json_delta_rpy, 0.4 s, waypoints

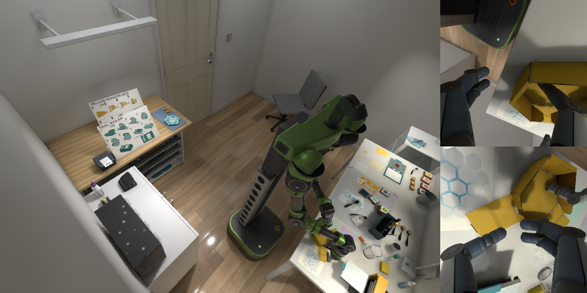R 482 6 816, -17 33 -93, -38 85 37, 20, tips 0 -20 130, 12 18 130, -12 17 130. L 343 70 790, -9 -33 -94, 90 39 -22, 81, tips 0 50 145, 12 -48 147, -12 -48 147. Base. Camera 182 -910 2278, -44 48 -76, 65 75 10

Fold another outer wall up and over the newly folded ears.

{"right": {"position": {"x": 25.0, "y": -43.4, "z": -26.4}, "rotation": {"roll": 4.3, "pitch": 1.7, "yaw": 11.5}, "thumb": {"thumb_x": 0.0, "thumb_y": 0.5, "thumb_z": -0.5}, "index": {"index_x": 0.0, "index_y": 0.1, "index_z": -0.1}, "middle": {"middle_x": 0.0, "middle_y": 0.5, "middle_z": -0.6}}, "left": {"position": {"x": -0.8, "y": 0.3, "z": -4.8}, "rotation": {"roll": -0.4, "pitch": 1.1, "yaw": 0.7}, "grip": 0.70, "thumb": {"thumb_x": 0.0, "thumb_y": 8.0, "thumb_z": 0.0}, "index": {"index_x": 0.0, "index_y": 0.1, "index_z": 0.1}, "middle": {"middle_x": 0.0, "middle_y": 0.1, "middle_z": 0.1}}, "base": {"forward": 0.3, "left": 0.1, "turn_left": 0.0}}
